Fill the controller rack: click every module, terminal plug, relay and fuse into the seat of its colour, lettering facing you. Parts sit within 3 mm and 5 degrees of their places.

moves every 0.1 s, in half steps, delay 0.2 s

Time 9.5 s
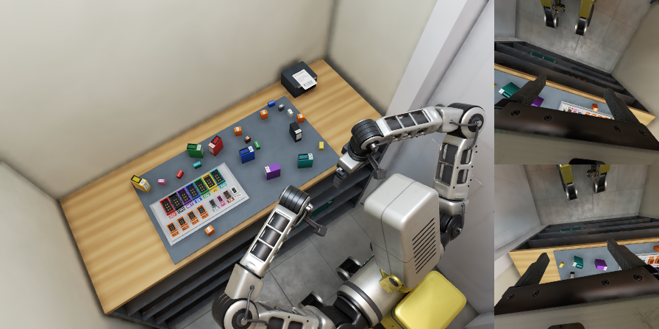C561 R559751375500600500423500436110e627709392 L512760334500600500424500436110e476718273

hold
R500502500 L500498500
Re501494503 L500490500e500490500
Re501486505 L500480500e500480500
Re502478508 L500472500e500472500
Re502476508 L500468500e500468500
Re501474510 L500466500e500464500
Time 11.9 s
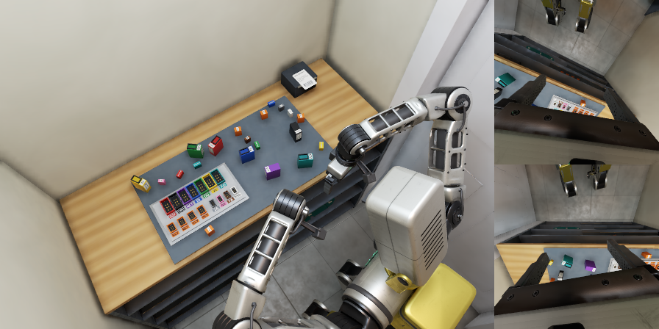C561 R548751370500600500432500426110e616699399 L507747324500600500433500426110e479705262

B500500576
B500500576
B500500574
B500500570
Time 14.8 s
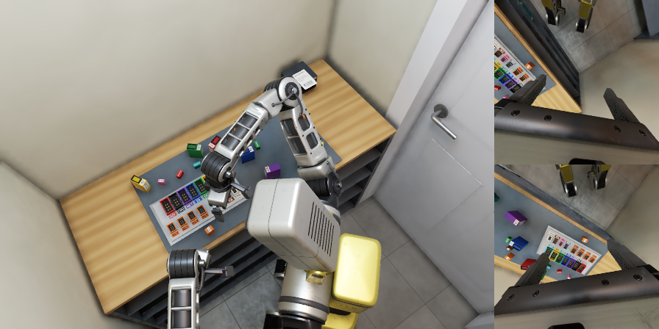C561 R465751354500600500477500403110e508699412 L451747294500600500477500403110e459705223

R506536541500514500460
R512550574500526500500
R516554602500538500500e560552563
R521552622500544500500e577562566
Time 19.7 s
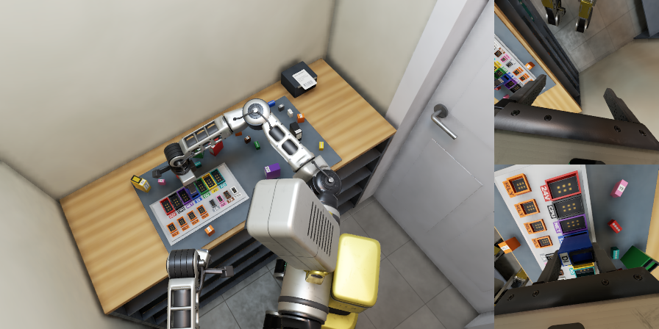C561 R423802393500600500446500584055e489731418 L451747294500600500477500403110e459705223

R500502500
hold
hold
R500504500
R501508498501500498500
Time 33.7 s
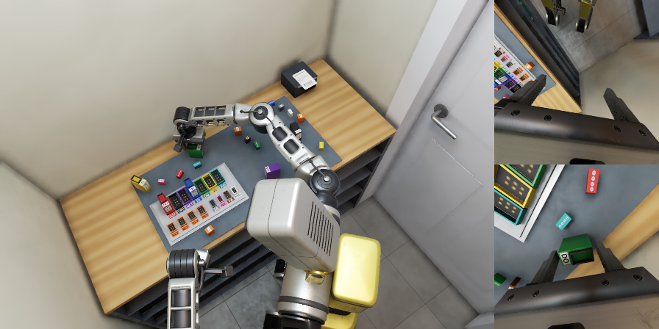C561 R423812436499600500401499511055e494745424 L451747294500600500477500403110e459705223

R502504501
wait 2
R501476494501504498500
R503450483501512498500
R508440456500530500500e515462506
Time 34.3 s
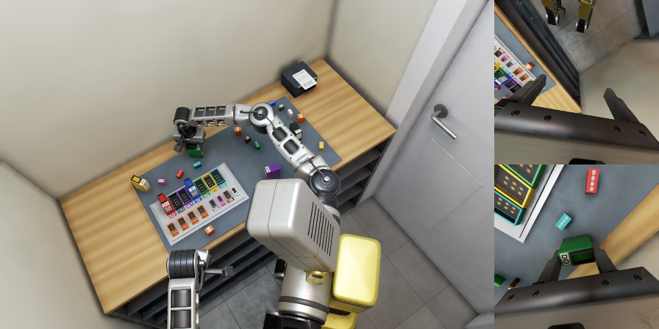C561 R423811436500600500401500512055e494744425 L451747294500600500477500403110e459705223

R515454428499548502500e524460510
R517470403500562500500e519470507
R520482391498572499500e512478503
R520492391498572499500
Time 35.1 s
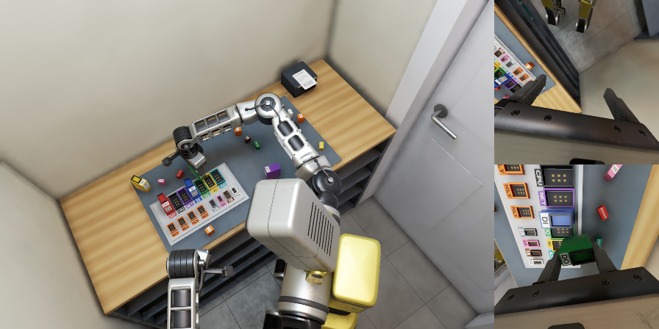C561 R430799405500600501432499574055e498734426 L451747294500600500477500403110e459705223

R502514489
R501514498
R500512500
hold
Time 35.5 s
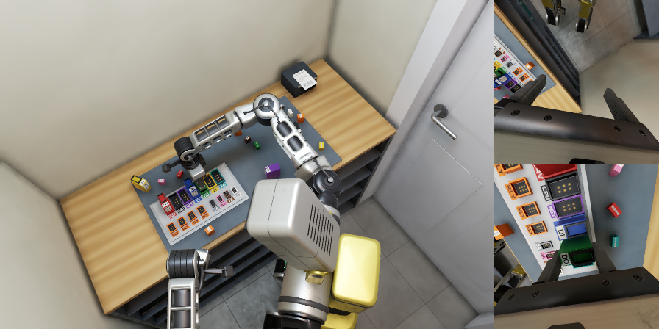C561 R431802398500600500446500584055e497734425 L451747294500600500477500403110e459705223

R499502502
hold
hold
R500502500
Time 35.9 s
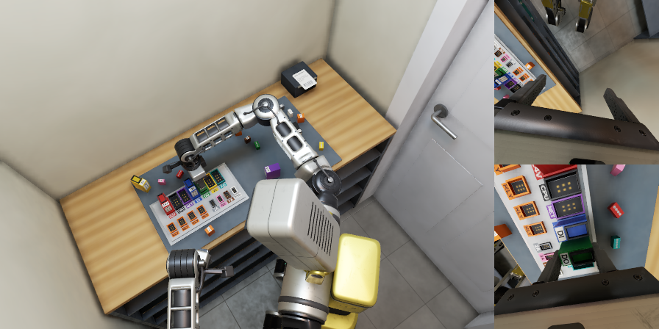C561 R431803398500600500446500584055e497735425 L451747294500600500477500403110e459705223

R500506500
R500514500
R500520500
R500526500
R500528500
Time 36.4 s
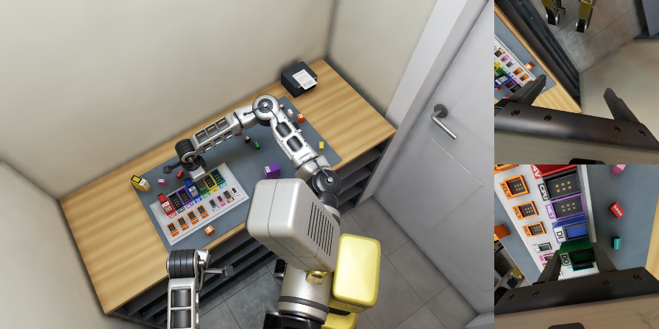C561 R431805398500600500446500584055e497736425 L451747294500600500477500403110e459705223

R500532500
R500538500
R500534500
R499532502
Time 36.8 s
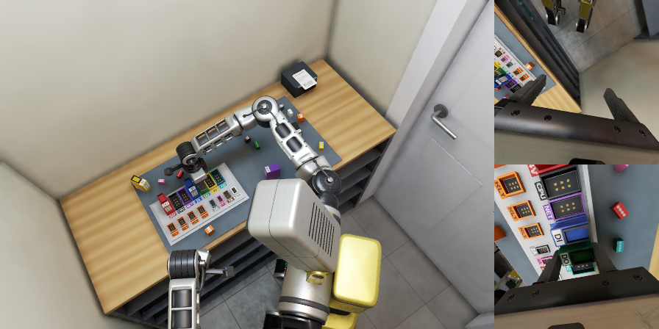C561 R431808398500600500446499584055e496737425 L452747294500600500477500403110e459705223

R500516500
R500502500
R500498500
hold
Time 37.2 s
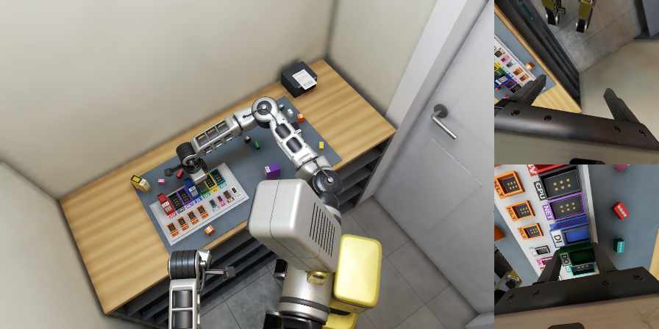C561 R431809398500600501446500584055e496737425 L452747294500600500477500403110e459705223

hold
hold
hold
hold
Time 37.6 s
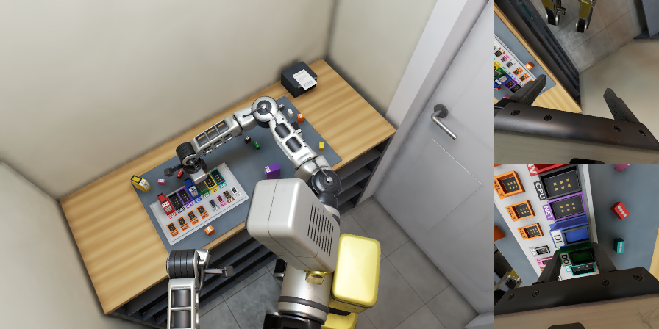C561 R431809398500600501446500584055e496737425 L451747294500600500477500403110e459705223

R500498500500500500510
hold
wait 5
R500476500
R503452502e509476501
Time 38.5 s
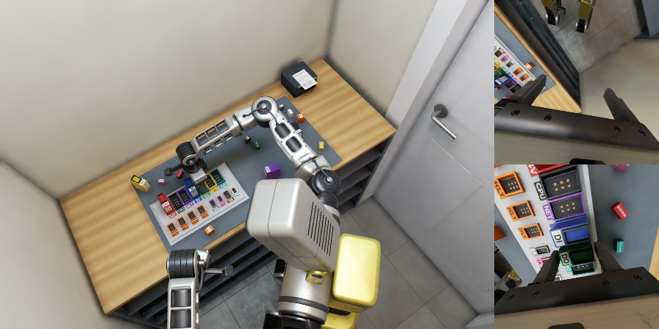C561 R431808398500600501446500584065e496737425 L451747294500600500477500403110e459705223

R516442509e521474508
R534448520500500500505e543478518
R565458539500502500500
R595470556500504500500
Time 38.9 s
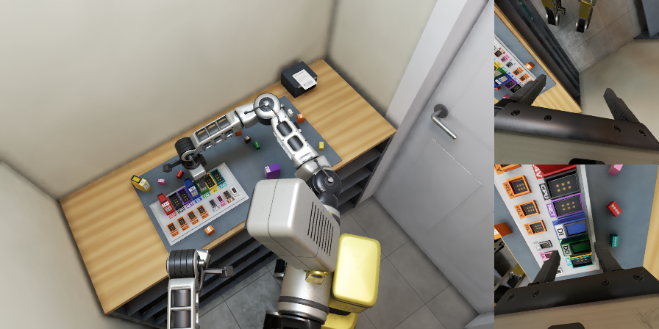C561 R432800399500600501446499584065e498733426 L451747294500600500477500403110e459705223

R612480566500506500500
R619490570498506499500
R621496571499506497500
R621502571501506498500
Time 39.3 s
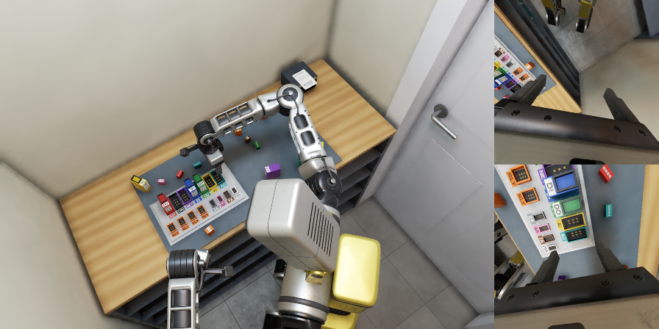C561 R453793412499600500449499586070e526736436 L451747294500600500477500403110e459705223

R621506571501504498500
R621508571501504498500
R622510572501506498500
R621514571501506498500
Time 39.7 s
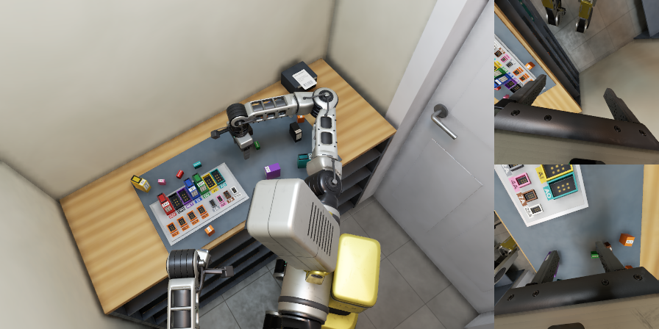C561 R475793426499600500452499588070e547747437 L451747294500600500477500403110e459706223

R621516571499506497500e596542452
R621516571499506497500e591510449
R617516569501506498500e587482447
R605516562e570472453
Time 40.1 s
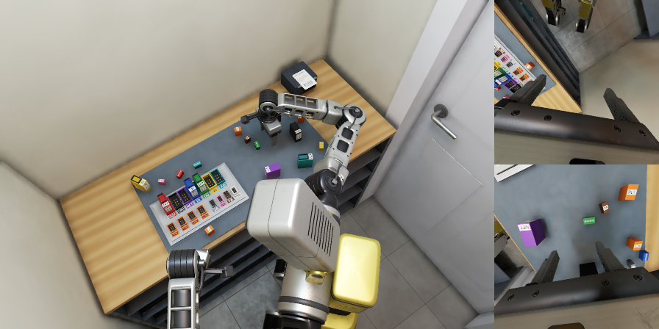C561 R500796441499600500455500589070e570759429 L451747294500600500477500403110e459705223

R580514549501502498500e545480466
R554516534501502498500
R527516518
R510516506
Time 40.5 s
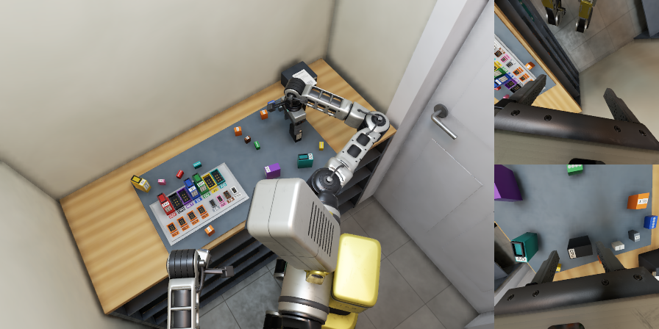C561 R522799454500600500458500591070e585756420 L451747294500600500477500403110e459705223

R502514501
R500512500
R500508500500502500500
hold
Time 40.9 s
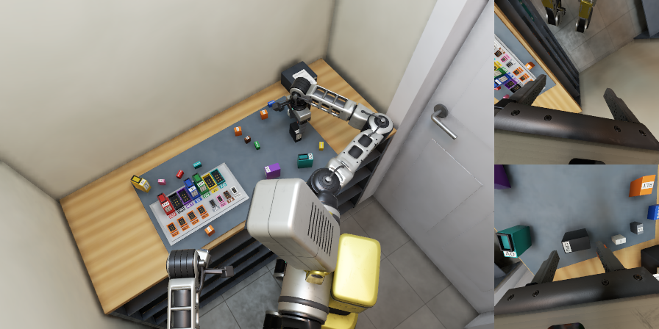C561 R526802457500600500458500591070e586756418 L451747294500600500477500403110e459705223

hold
hold
R498512499
R497526498
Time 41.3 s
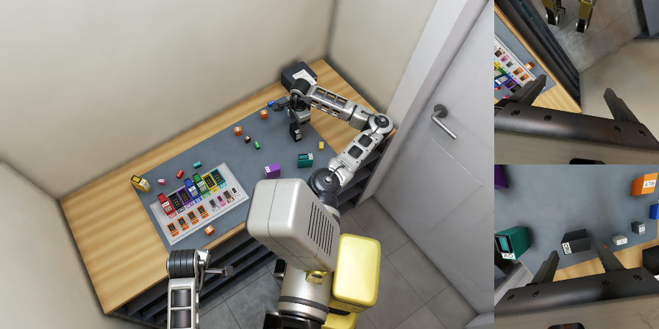C561 R526803456500600500459500591070e586756418 L451747294500600500477500403110e459705223

R498534499
R498536499e501508498
R500528500
R500516500
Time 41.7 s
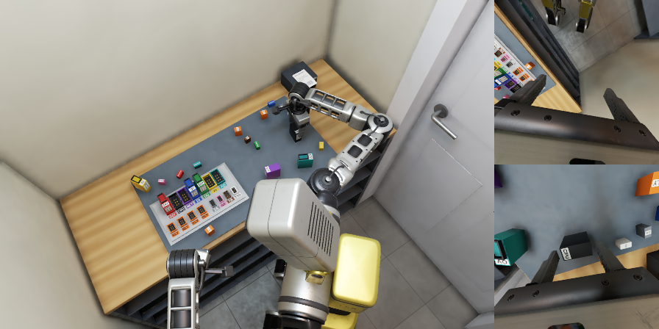C561 R525809456500600500459500591070e587756418 L451747294500600500477500403110e459705223

R500506500
hold
hold
R500500500500500500476
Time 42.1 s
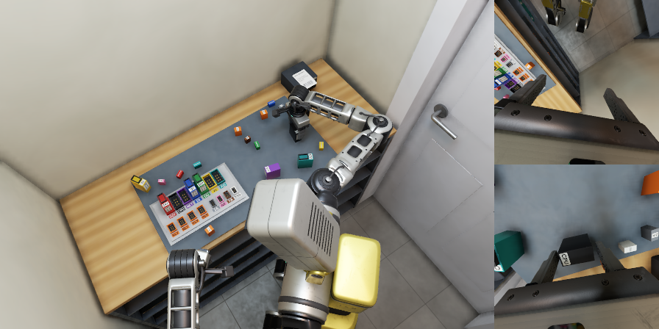C561 R525812456500600500459500591070e587757418 L451747294500600500477500403110e459705223

R500502500
hold
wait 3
R498492499
R493480496
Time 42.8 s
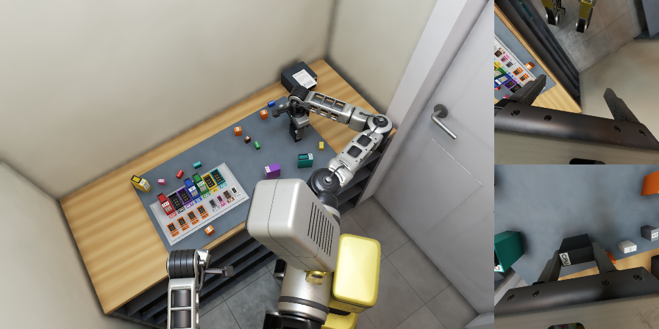C561 R525812456500600500459500591055e587757418 L451747294500600500477500403110e459705223

R471470483
R447466468
R419462452500498500500e458494536
R398460440500496500500e443494545
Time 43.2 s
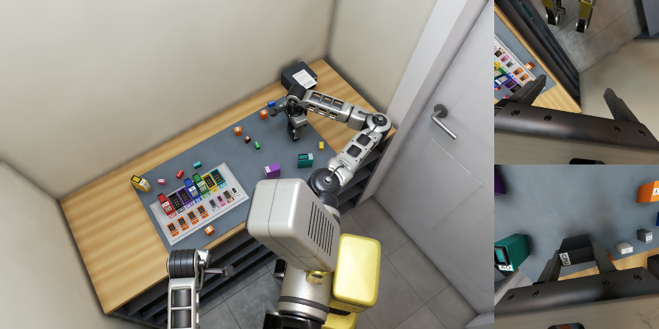C561 R521807454500600500459500591055e586756419 L451747294500600500477500403110e459705223

R388460434500494500500e422484554
R386462433e410478554
R386464433500496500500
R386464433499496502500
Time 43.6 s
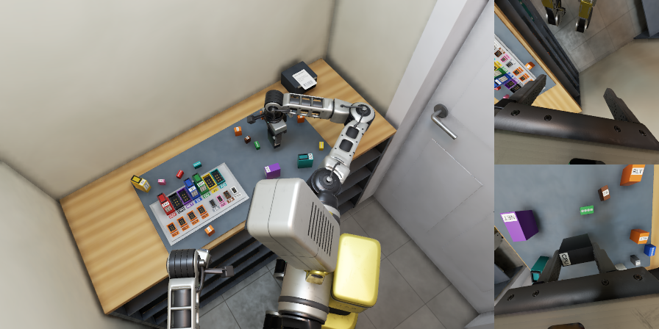C561 R500799441500600501456500590055e573754428 L451747294500600500477500403110e459705223

R386464433499496502500
R388466434499496502500
R387470431500496500500e374464509
R386472433500496500500
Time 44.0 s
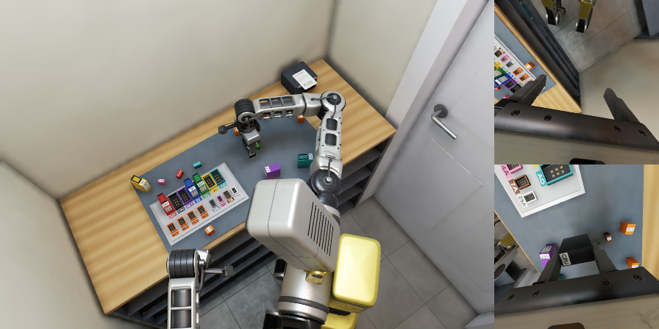C561 R476792426500600500454500589055e549748437 L451747294500600500477500403110e459705223

R386474433501494503500
R386480433
R386484433499496502500
R386490433500496500500
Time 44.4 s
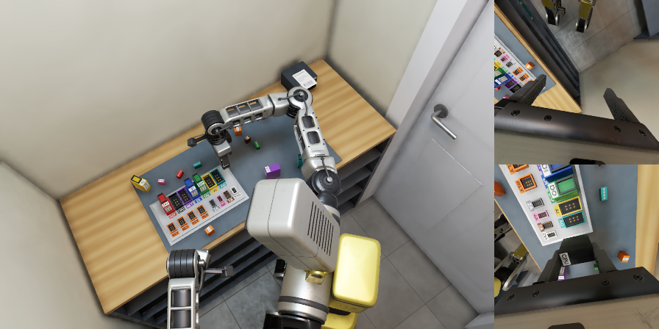C561 R452786411500600500451500587055e522741436 L451747294500600500477500403110e459705223

R386498433500494500500e385484439
R388508434e395488431
R395520438501496503500
R405532444501496503500
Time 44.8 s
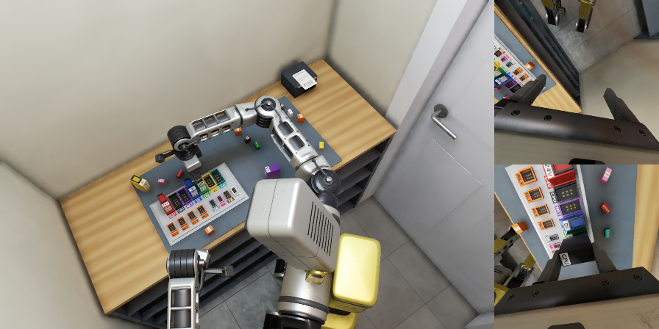C561 R428784396501600500448501586055e496737425 L451747294500600500477500403110e459705223

R425546458501496503500
R448554474
R474556489
R491552499
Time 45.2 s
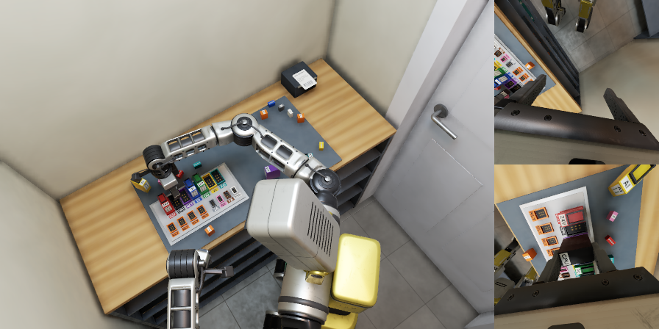C561 R410792384500600500446500584055e479739410 L451747294500600500477500403110e459705223

R499542502
R502528501
R502514501
hold
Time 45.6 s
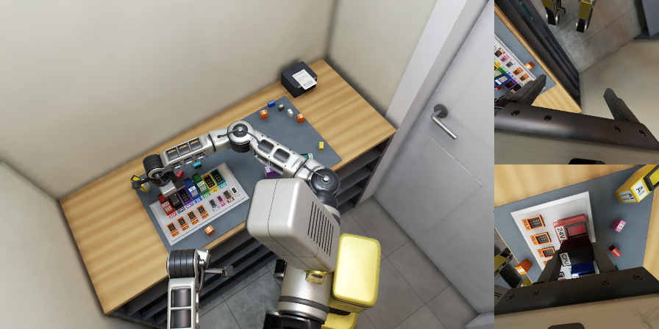C561 R408802383500600500446500584055e476744407 L451747294500600500477500403110e459705223

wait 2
R500502500
R500506500
R500514500
R500520500
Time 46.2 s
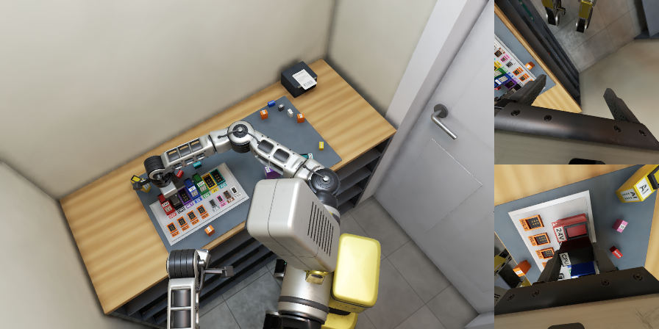C561 R408804383500600500446500584055e476745407 L451747294500600500477500403110e459705223

R500526500
R500528500
R500534500
R500538500
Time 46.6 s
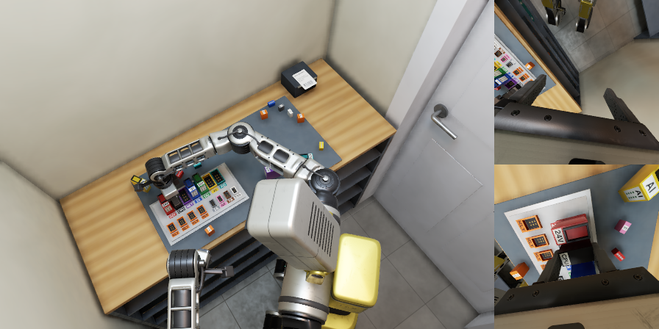C561 R408807383500600500446500584055e476747407 L451747294500600500477500403110e459705223

R500538500
R500530500
R500516500
R500500500
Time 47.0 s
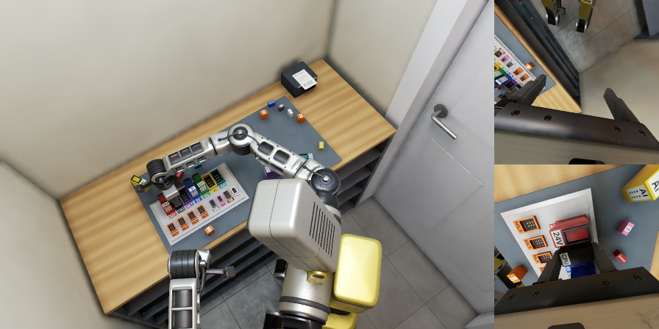C561 R408809383499600500446499584055e476748407 L452747294500600500477500403110e459705223

R500496500
hold
hold
hold
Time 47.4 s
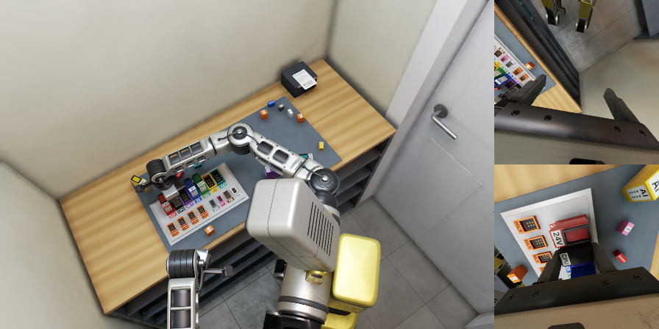C561 R408809383500600500446499584055e476747407 L451747294500600500477500403110e459705223

R500496500500500500510
hold
hold
hold
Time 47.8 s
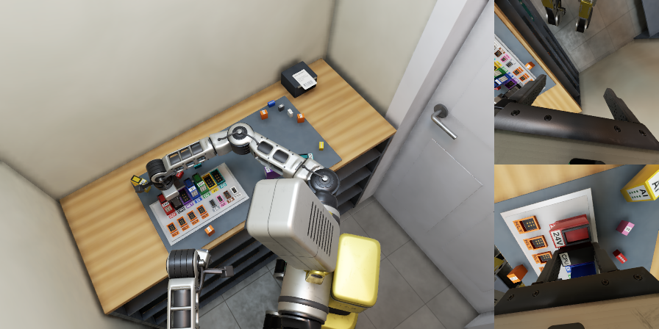C561 R408809383500600500446499584065e476747407 L451747294500600500477500403110e459705223

hold
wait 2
R500472500
R501444503500502500500
R501438514500514500500
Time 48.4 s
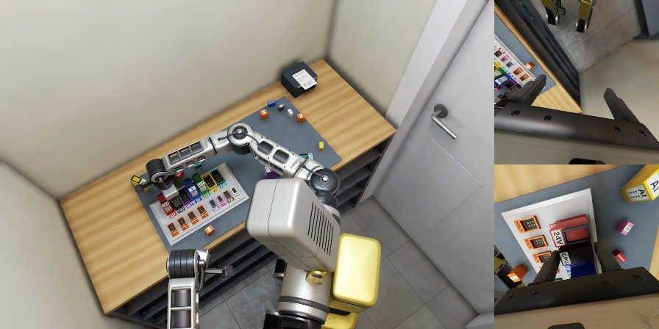C561 R408808383500600500446500584065e476747407 L451747294500600500477500403110e459705223

R502454532500530500479
R501478561500558500500
R502500587500582500500
R505520598498592499500
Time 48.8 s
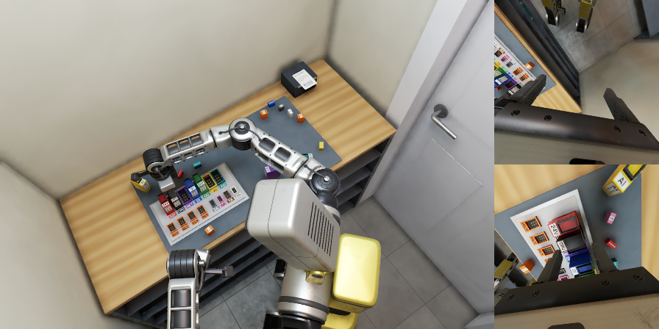C561 R408796388499600500460499592044e477742408 L451747294500600500477500403110e459705223

R502534594500590500500
R502544575500572500500
R502550552500550500500
R501550526500526500500
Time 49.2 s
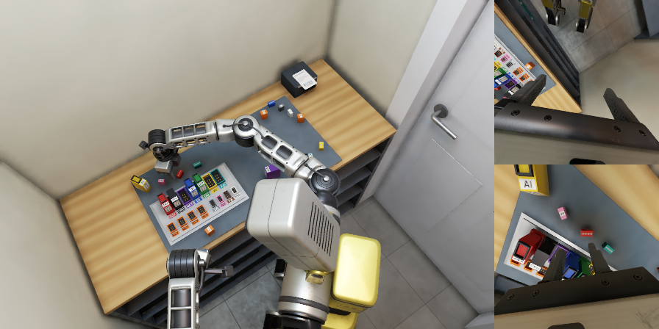C561 R408801408500600500524500597044e480744412 L451747294500600500477500403110e459705223

R499546509502508501500
R500536500
R500526500
R500514500500500500500
